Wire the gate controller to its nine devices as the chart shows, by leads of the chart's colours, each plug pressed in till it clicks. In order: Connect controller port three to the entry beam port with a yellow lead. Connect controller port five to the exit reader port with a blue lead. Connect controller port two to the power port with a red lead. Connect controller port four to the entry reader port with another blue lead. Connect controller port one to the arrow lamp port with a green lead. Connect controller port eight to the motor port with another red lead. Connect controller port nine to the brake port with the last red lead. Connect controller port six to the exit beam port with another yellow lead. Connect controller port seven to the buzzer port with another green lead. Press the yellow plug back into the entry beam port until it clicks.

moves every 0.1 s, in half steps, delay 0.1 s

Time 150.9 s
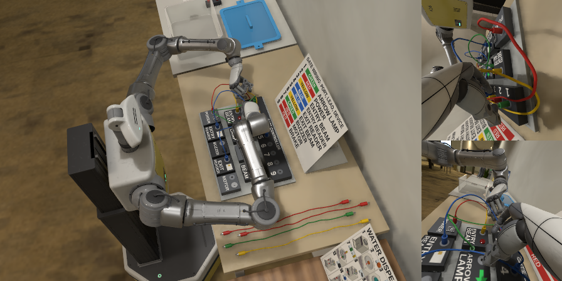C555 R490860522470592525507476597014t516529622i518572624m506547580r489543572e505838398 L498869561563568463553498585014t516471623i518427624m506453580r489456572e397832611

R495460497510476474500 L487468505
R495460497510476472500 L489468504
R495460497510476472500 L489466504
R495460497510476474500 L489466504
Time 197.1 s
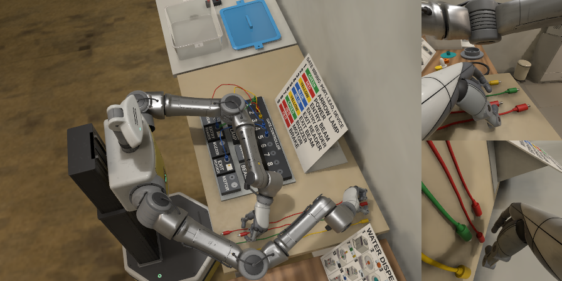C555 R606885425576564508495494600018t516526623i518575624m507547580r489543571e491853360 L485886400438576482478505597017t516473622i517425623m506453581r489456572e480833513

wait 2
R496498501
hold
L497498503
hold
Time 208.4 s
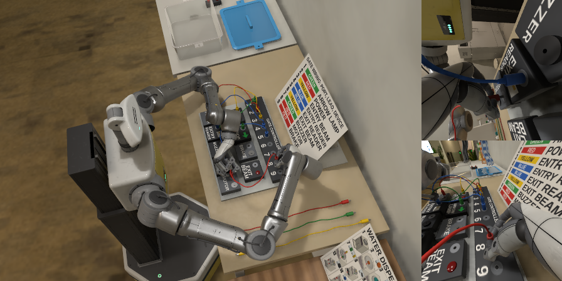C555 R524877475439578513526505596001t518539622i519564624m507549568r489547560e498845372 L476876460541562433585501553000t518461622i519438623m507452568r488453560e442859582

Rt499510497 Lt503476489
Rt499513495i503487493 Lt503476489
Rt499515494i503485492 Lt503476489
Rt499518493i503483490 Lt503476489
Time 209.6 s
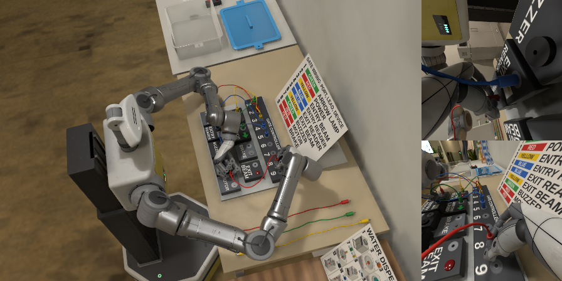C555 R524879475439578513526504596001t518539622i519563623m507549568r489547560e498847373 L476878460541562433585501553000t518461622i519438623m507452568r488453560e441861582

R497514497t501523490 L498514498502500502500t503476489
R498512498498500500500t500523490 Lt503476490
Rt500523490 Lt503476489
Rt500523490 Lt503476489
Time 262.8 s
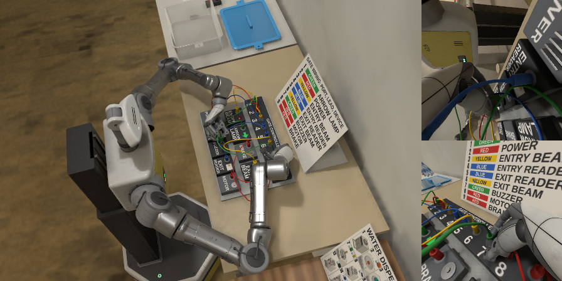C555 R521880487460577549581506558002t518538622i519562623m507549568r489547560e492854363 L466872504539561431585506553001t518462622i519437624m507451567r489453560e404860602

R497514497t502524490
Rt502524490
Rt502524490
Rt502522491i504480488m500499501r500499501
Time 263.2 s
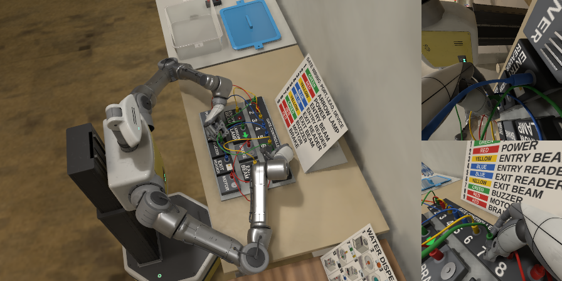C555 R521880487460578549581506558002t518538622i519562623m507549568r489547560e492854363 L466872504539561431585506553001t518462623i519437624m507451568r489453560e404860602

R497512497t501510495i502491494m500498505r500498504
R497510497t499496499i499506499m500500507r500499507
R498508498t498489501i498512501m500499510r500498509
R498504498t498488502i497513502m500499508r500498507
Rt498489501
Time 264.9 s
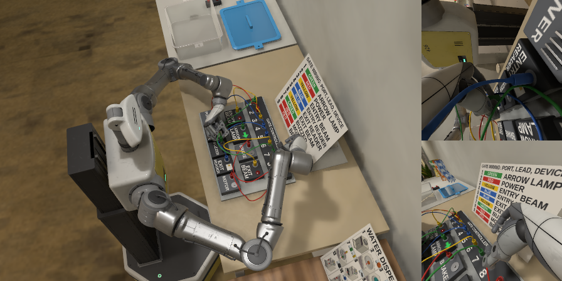C555 R528845476446575539563505578017t516527622i517575624m507547580r489543572e497831362 L466872504539561431585506553001t518462623i519437624m507451568r489453560e404860602

R430434511506466501500
R411456515505466503500
R402474517505466503500
R398484518503466503500
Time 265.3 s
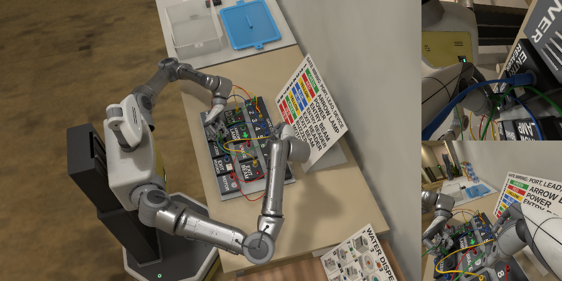C555 R514835479438573529545503589017t516527622i517575624m507547580r489543572e499829365 L466872504539561431585506553001t518462623i519437624m507451568r489453560e404860602

R402494517505468503500
R411506515503470505500e508518528
R432518509503476505500e506518526
R462528506503482503500
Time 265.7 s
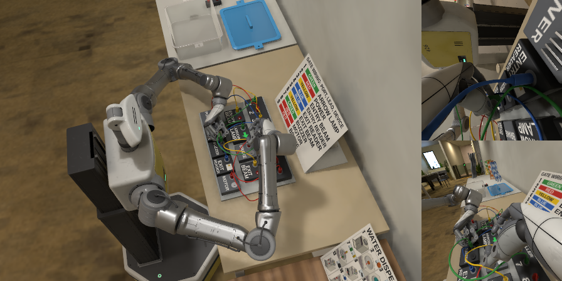C555 R494835482432571515523501597017t516527622i517575624m507547580r489543572e500832370 L466872504539561431585506553001t518462623i519437624m507451568r489453560e404860602

R483528502502488502500
R494516499
R496504499500498500500
hold
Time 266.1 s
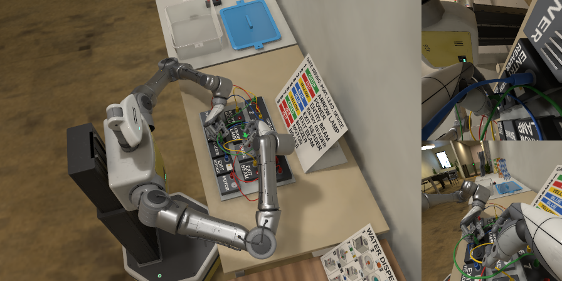C555 R492839482430571512517500598017t516527622i517575624m507547580r489543572e500835371 L466872504539561431585506553001t518462623i519437624m507451568r489453560e404860602

hold
L498504498506500499500
L498508500510500500500
L498510500508500500500
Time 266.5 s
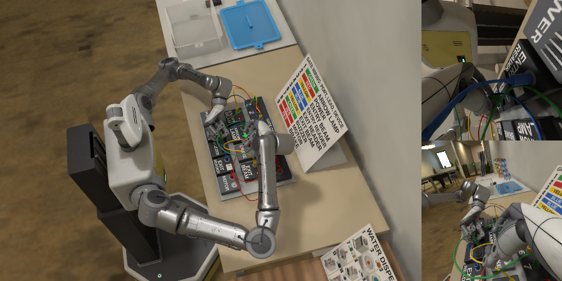C555 R491839483430571512517500598017t516527622i517575624m507547580r489543572e500835371 L466873504539563432585504553001t518462623i519437624m507451568r489453560e405860602

L498512498
L498512498
L498510498
hold
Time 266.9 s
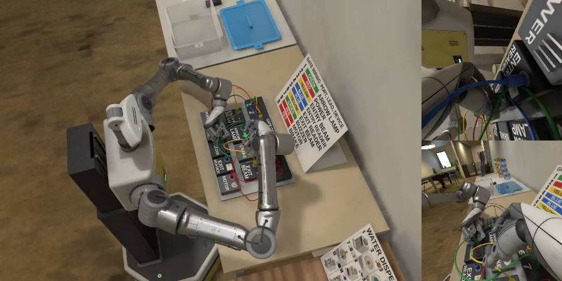C555 R491839483430571512517500598017t516527622i517575624m507547580r489543572e500835371 L466876504539564434585503553001t518462623i519437624m507451568r489453560e405860602

hold
Lt502486495i503514493
Lt502483493i504516491
L498502498t502480492i504520489m500501500
L500506498t503478490i501522487
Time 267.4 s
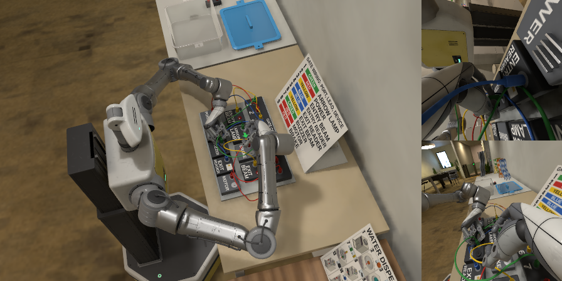C555 R491839483430571512517500598017t516527622i517575624m507547580r489543572e500835371 L466876504539564434585503553001t518461622i522437624m507451568r489453560e405860602

L500512500t503476489i497522486
L498514498t503476488i503523485
L497514495t503475489
L499514496t503475488i505523486
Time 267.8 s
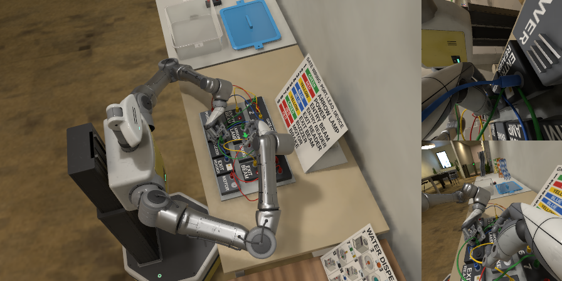C555 R492839483430571512517500598017t516527622i517575624m507547580r489543572e500835371 L466878504539564434585503553000t518462623i519438624m507452568r489453560e404861601

L499514496t503475488
L499510496t503475488
Lt503475489
Lt503475489
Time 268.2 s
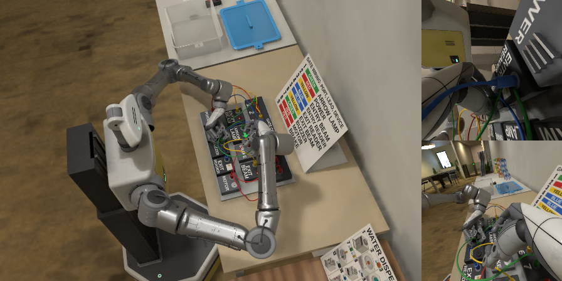C555 R491839483430571512517500598017t516527622i517575624m507547580r489543572e500835371 L466879504539564434585503553001t518462622i519439623m507452568r489453560e404862601

Lt503475489
Lt503475489
Lt503475489i505522487r500500501
L498506498t501483493i503515491m500500503r500501503
L498504498t499499498i500499498m500501506r500502505
L499502496t498510500i498488500m500501511r500503509
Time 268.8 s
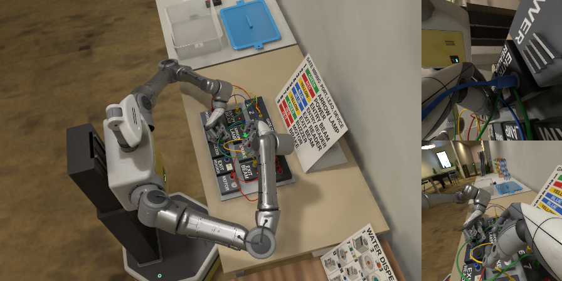C555 R491839483430571512517500598017t516527622i517575624m507547580r489543572e500835371 L466879504539564434585503553001t518462622i519438623m507452569r489454562e404862601

L499500496t498512500i498486501r500501506
L498496498t498512501i498486502r500501506
Lt499505500i499492500m500500502
L498496498t500501500i500496500
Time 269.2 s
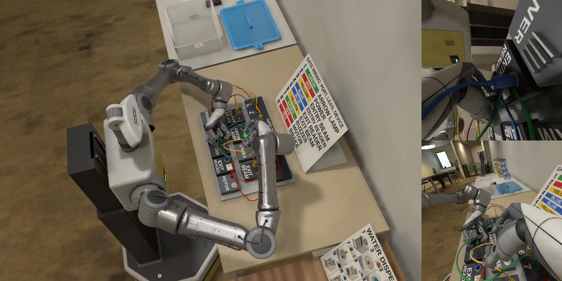C555 R492839483430571512517500598017t516527622i517575624m507547580r489543572e500835371 L466879504539564434585503553019t516474622i517424624m507453579r489456570e404862601

R499496496 L498492500t500499500i500501500
R503482497 L488472516i500503500
R506466493 L478448532e478456524
R506456483 L472424541i500502500e473438529
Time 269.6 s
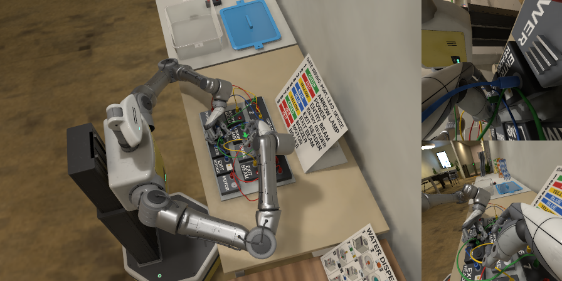C555 R492838482430571512517500598017t516527622i517575624m507547580r489543572e500834371 L465877505539564434585503553019t516473622i517424623m507453580r489456571e403860602

R505456468 L472406541
R505470450 L476396534
R506486438 L483390523
R507494432 L492386510e518440510
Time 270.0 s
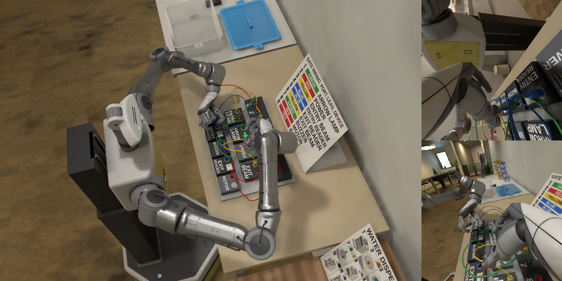C555 R493830477431571512518500598017t516527622i517575624m507547580r489543572e500830368 L460859514539564434585503553018t516473622i517425623m507453580r489456571e397846608

R507498434 L496386501e530442505
R506498438 L498394498e533450501
R504498448 L498408498
R501500467 L497444497
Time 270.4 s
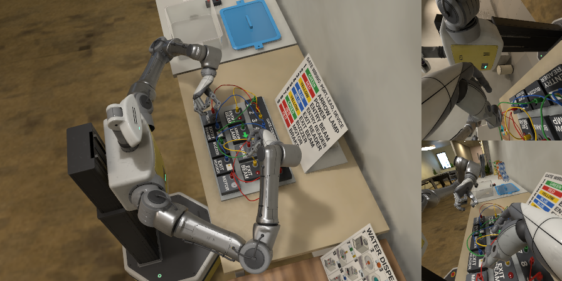C555 R495829464431571513518500598017t516527622i517575624m507547580r489543572e495830358 L459836516539565434585503553018t516473622i517425623m507453580r489456571e401833610

L498478498
hold
hold
hold
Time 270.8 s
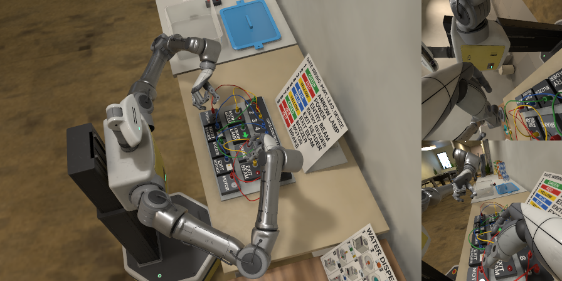C555 R495829460430571512517500598017t516527622i517575624m507547580r489543572e494830355 L459829516539564434585503553018t516473622i517425623m507453580r489456571e403831609

hold
hold
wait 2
L512508521502492500500
L528520549504486501500t501495499i501505499r500500499
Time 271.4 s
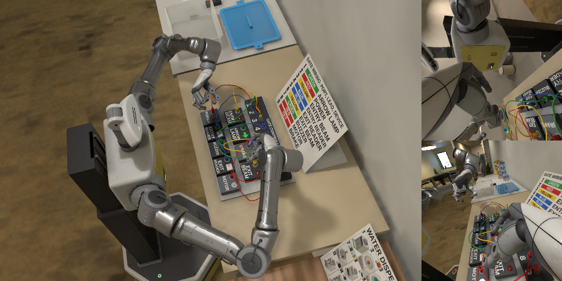C555 R495829460430571512517500598017t516527622i517575624m507547580r489543572e494830355 L460830517540564435584503554018t516473622i517425623m507453580r489456571e402831610

L540534570504480501500t500499500i500501500r500501500
L544544578506476501500t500497499i500503499e457506507
L544558578506474501500t500491498i501509497m500500498r500500498e460506503
L541570573506474501500t500499500i500500501m500500501r500500501e463512502
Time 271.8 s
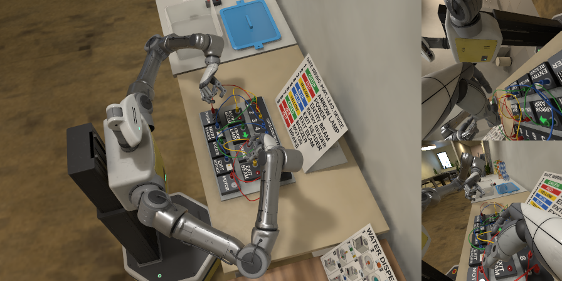C555 R495829460430571512517500598017t516527622i517575624m507547580r489543572e494830355 L468837531547566442576503565013t516471622i518428623m507453580r489457571e395832611

L535582563506474501500t500502501r500500501e465516500
L531590552508474502500i499495502
L530596541508474502500
L532598530506476501500
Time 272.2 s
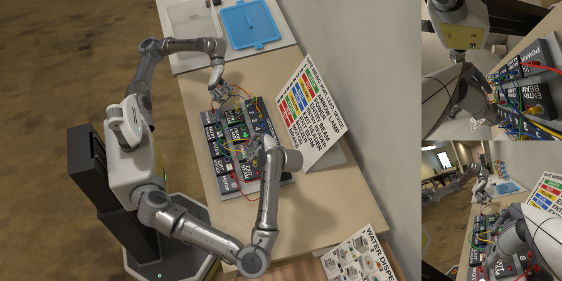C555 R495829460430571512517500598017t516527622i517575624m507547580r489543572e494830355 L477857546556569455561502579013t516471622i518428624m507453580r489457571e386837611

L534594514506480501500e502542492
L533584499504486501500e514542491
L527564490e521538490
L519546488t500499500
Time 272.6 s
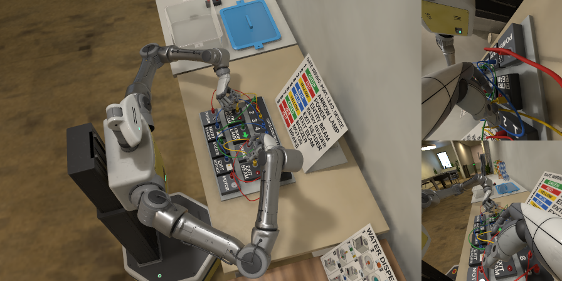C555 R495829460430571512517500598017t516527622i517575624m507547580r489543572e494830355 L483874548560570461554501584014t516471622i518428624m507453581r489457571e386843610

L510524490
hold
hold
hold
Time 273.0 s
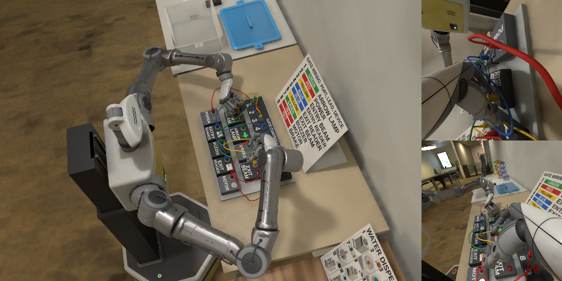C555 R495829460430571512517500598017t516527622i517575624m507547580r489543572e494830355 L486878547560571462553500585014t516471622i518428624m507453581r489457571e388847609

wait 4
L498498500
hold
hold
hold
Lt501496500i501504500
Lt501495500i501505500
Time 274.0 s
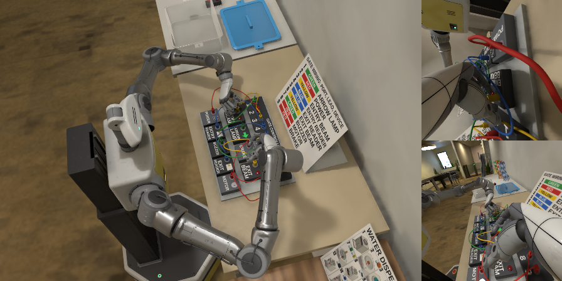C555 R495829460430571512517500598017t516527622i517575624m507547580r489543572e494830355 L485878547560571462553500585013t516470622i518428624m507453581r489457571e388847609

Lt501495500i501505500
Lt501495500i500505500
Lt501495500i500505500
Lt501495500i500505500
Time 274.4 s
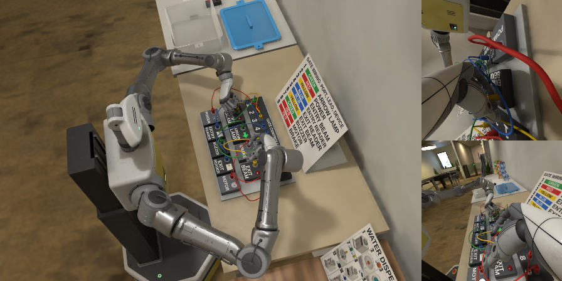C555 R495829460430571512517500598017t516527622i517575624m507547580r489543572e494830355 L485878547560571462553500585004t517465622i518434624m507453581r489457571e388847609

Lt501495500i500500499
Lt500495498i501506497m499500499
Lt501486495i503515493m500500497r500499497
Lt502479490i504523488m500500496r500500497
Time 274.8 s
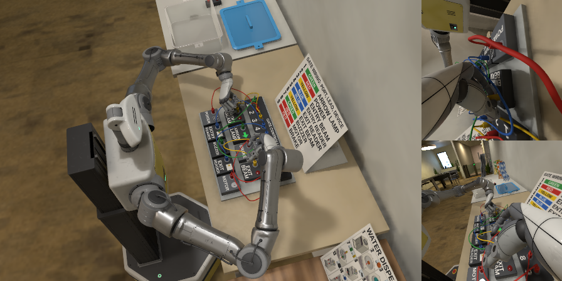C555 R495829460430571512517500598017t516527622i517575624m507547580r489543572e494830355 L485878547560571462553500585001t518461622i518435624m507453580r489457571e388847609

Lt503477489i505524486r500500497
Lt502477489m500500497r500500497
Lt502477490m500500497r500500497
Lt502477490m500500497r500500497
